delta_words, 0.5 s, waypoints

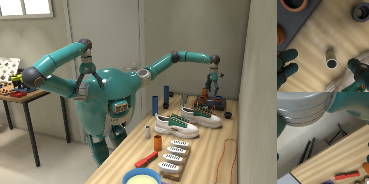R -277 366 1147, 0 100 0, 82 0 57, 126, tips 0 -75 146, 12 74 147, -12 74 147. L 515 536 1516, -1 100 1, 23 1 -97, 73, tips 0 45 145, 12 -44 147, -12 -44 147. Base. Camera 710, -1 32 95, 100 3 0

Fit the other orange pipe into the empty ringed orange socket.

R right 0 tipaway 0 L left 134 up 20 near 140 cw 1 open 1t500500500i500500500m500500500 B500500500
